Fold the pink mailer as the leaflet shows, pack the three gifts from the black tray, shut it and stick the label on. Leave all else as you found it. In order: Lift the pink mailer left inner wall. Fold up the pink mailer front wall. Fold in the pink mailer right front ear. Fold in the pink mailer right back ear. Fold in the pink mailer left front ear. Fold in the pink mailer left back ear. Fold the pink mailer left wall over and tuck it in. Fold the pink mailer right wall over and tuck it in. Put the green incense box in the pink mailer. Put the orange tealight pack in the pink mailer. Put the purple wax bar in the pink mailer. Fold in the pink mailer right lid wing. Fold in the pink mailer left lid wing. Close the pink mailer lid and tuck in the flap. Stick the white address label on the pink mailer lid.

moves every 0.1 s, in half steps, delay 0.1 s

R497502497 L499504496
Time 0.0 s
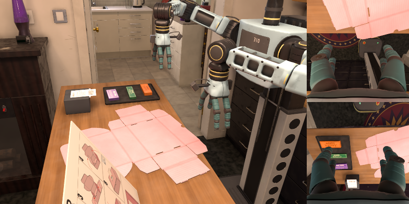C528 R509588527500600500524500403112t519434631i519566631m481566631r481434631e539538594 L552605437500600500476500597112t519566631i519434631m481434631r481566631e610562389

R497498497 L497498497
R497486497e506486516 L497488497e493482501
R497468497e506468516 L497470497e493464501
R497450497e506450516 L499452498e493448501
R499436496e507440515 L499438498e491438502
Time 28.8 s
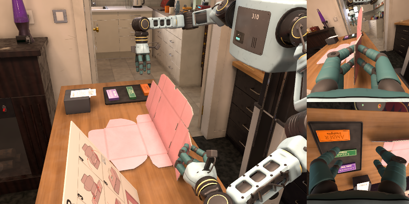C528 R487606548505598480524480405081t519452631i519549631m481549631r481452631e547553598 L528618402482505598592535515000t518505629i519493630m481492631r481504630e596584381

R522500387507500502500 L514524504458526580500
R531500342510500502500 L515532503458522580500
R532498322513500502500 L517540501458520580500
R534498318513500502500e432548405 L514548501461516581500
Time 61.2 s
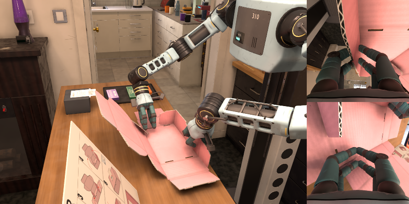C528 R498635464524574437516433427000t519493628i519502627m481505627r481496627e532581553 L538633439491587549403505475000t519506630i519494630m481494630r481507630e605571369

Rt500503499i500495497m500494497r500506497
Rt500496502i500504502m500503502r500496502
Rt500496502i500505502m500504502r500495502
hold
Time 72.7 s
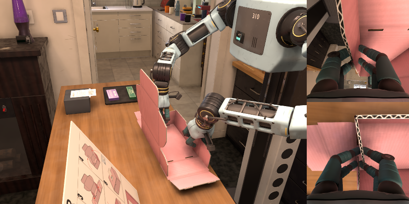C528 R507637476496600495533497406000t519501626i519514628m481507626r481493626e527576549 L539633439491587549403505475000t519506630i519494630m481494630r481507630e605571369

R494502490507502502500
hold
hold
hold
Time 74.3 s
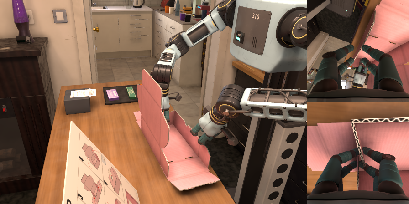C528 R506638475495600498532500405000t519502625i519516628m481507626r481493626e527576547 L545619426485584552425524439017t519517631i519483631m481483631r481517631e617550360

L539496441528426453500
L539498441527426451500
L540504442527426451500
L541514444527428451500
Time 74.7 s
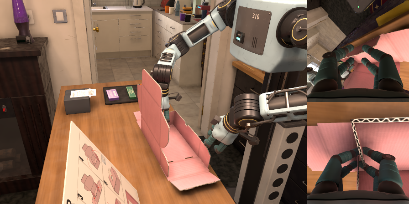C528 R506638475495600498532500405000t519502625i519516628m481507626r481493626e527576547 L552618417483579559464550421017t519517631i519483631m481483631r481517631e622536359

L540534448528428453500
L535556457525430455500
L515582493520446465500
L494596526512464477500
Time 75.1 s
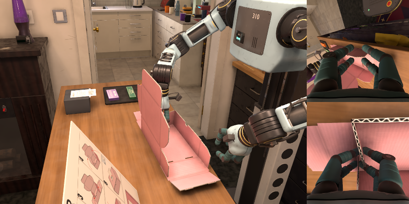C528 R506638475495600498532500405000t519502625i519516628m481507626r481493626e527576547 L558623410479575563511565425017t519517631i519483631m481483631r481517631e623533360

L485578534
L488546523502492496500
hold
hold
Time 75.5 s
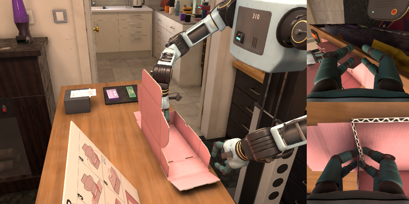C528 R506638475495600498532500405000t519502625i519516628m481507626r481493626e527576547 L557634415477574563524567430017t519517631i519483631m481483631r481517631e622543360

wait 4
L499504496
hold
hold
Lt500496501i500506500m500505500r500495500
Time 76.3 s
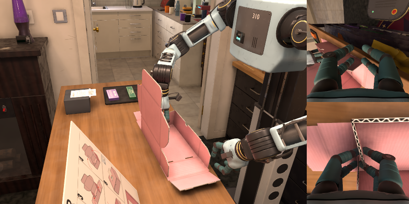C528 R506638475495600498532500405000t519502625i519516628m481507626r481493626e527576547 L557634415477574563524567430017t519517631i519483631m481483631r481517631e622543360

hold
Lt500495500i500506500m500505500r500495500
Lt500494500i500506500m500506500r500495500
Lt500494500i500506500m500505500r500495500
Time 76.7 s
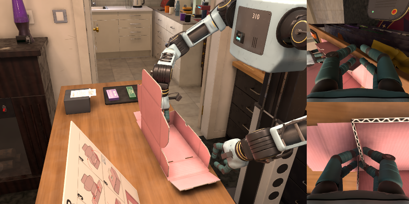C528 R506638475495600498532500405000t519502625i519516628m481507626r481493626e527576547 L557634415477574563524567430005t518511631i519490632m481489631r481511631e622543360

Lt500494500i500506500m500506500r500495500
L490502495t500495500m500505500r500495500
L455500491500500497500t500495498i500507497m500506498r500494498
L416498488t500492497i500511495m500510496r500490496
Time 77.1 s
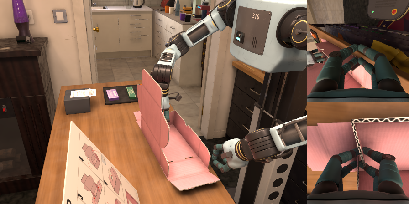C528 R506638475495600498532500405000t519502625i519516628m481507626r481493626e527576547 L555634415477574563524567430000t518506632i519493632m481494632r481507632e622544360

L396500492t500495498i500507497m500505498r500495498
L395500500i500507497m500506498r500494498
L406502520t500496498i500506497m500504498r500495498
L416502537r500495498
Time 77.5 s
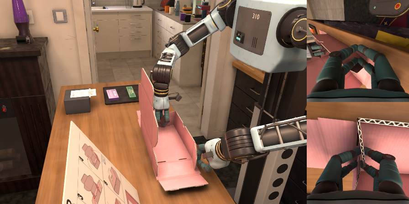C528 R506638475495600498532500405000t519503625i519516628m481507626r481493626e527576547 L542633415478574563525567430000t518506632i519494632m481494631r481507632e618554362

L432504556t500497498i500505497
Rt499499501 L448504565i500506497
Rt499499502 L465504570r500495497
Rt498500502 L478502569500500500500e472524513
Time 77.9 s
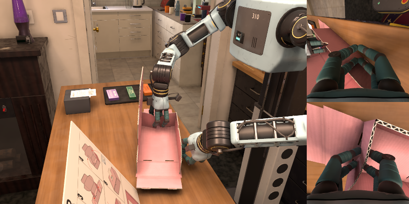C528 R506638475495600498531500405000t519500627i519514628m481508627r481492627e527576547 L531633424478574563525567430000t518506631i519494631m481494631r481507632e610565365

Rt498505499i500487494r500513493 L488502560
Rt499510495 L498502549m500504498
Rt500514492i500488495 L500504531r500495498
Lm500503498
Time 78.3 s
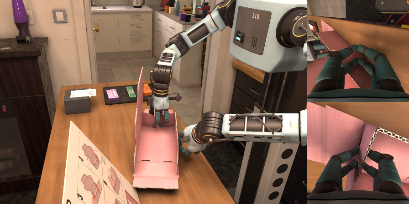C528 R506638475495600499531500405000t518499628i519513628m481508627r481492626e527576547 L530633434478574563525567430000t518506631i519494631m481495631r481507631e606568367

L497504497i500505497
L496504477
L501504439
L508504401t500498498i500505498r500496498
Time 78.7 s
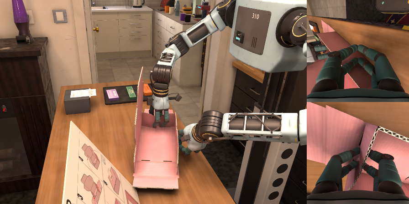C528 R506638475495600499531500405000t518500628i519514629m481508627r481492626e527576547 L530633432478574563525567430000t518506631i519493631m481494631r481507631e607568367

R499506496 L513504371m500504498
L509506356t500498499
L483506351
L455504355i500504498
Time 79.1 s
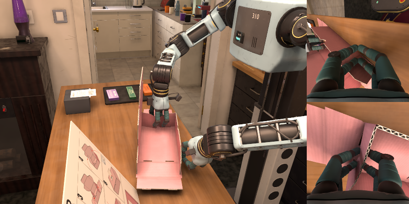C528 R506638475495600499532500405000t518500628i519514629m481508627r481492626e527576547 L531633411478574563525567430000t518507631i519494631m481494630r481507631e611562364

L436504376m500503498
L435504406
L453504442
L473504471
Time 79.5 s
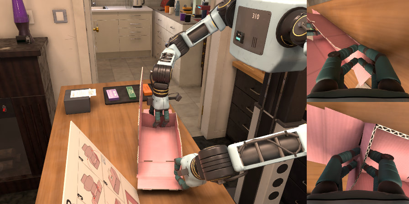C528 R506638475495600499532500405000t518500628i519514629m481508627r481492626e527576547 L523633395478574564525568430000t518507631i519494631m481494630r481507630e606566366

L487504488
hold
Lt500498499
hold
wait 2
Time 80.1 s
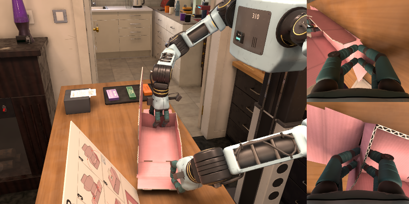C528 R506638475495600499532500405000t518500628i519514629m481508627r481492626e527576547 L521633393478574563525567430000t518507631i519494631m481494630r481507630e603567367

L496506495
hold
hold
hold
L468496514
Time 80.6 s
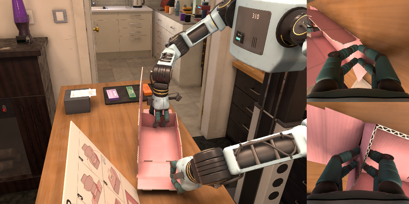C528 R506638475495600499532500405000t518500628i519514629m481508627r481492626e527576547 L521633393478574563525567430000t518507631i519494631m481494630r481507630e603567367

L443488535
L441492566e467508510
L458500589
L478510598
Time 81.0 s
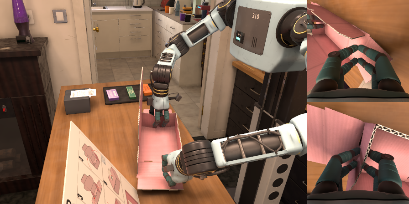C528 R506638475495600499532500405000t518500628i519514629m481508627r481492626e527576547 L514632400478574563525567430000t518507631i519494631m481494630r481507630e598569369

L493512593i500503499
L519510568
L542506543i500503498
L562504523501500502500
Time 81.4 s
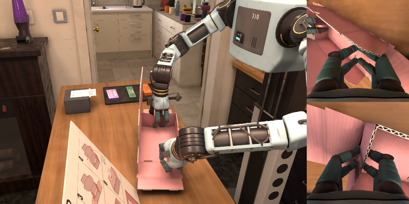C528 R506638475495600499532500405000t518500628i519514629m481508627r481492626e527576547 L514633414478575563525567430000t518507631i519494631m481494630r481507630e597570370

L568504515
L568504515
L565504518
L561504519
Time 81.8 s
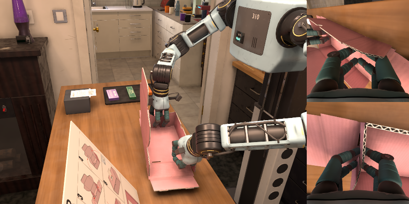C528 R506638475495600498532500405000t517500628i519514629m481507626r481493626e527576547 L526633418477574563525567430000t518507630i519493630m481494630r481507630e607566366

L552504518
L540504513t500494497i500510496m500509496r500491496
L528504508t500487494i500520490m500519490r500481490
L515504503t500488494i500519490r500482490
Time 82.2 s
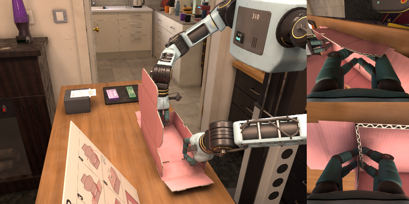C528 R506638475495600498532500405000t517500628i519514629m481507626r481493626e527576547 L534633421477574563525567430000t518506630i519494630m481494630r481506630e611563364

Lm500518491r500483491
Lt500486493i500522487m500521488r500479488
Lt500483491i500526484m500525485r500475485
Lt500480489i500529481m500528482r500472482
Lt500478487i500533477m500531478r500469478
R496510495 L497500481t500475484i500537472m500535473r500465473
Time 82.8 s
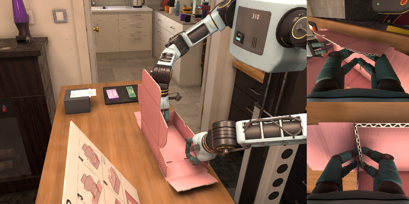C528 R506638475495600498532500405000t517500628i519514629m481507626r481493626e527576547 L535633421478574563525567430000t518504630i519495630m481496630r481505630e613562364

R496512495502500499500 L495494454500502500500t500478486i500534475m500532476r500468476
R496514493502502496500 L499490428t500484491i500526483m500524484r500476484
R496516493503502495500 L507490413500504500500t500491495i500517490m500515491r500484491
R495518491502502493500 L520492412t500497499i500507497m500505497r500494497
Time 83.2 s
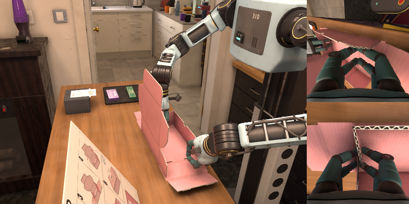C528 R506638475496600499532500405000t517500628i519514629m481507626r481493626e527576546 L535631415478574563524567430000t518504630i519495630m481496630r481506630e613560363

R495520491502500493500 L535496418t500500499i500503499m500501499r500499499
R495522491503500492500 L549498437i500502499m500501499
R495524491503500492500 L565502468t500499499
R495524491 L572506499
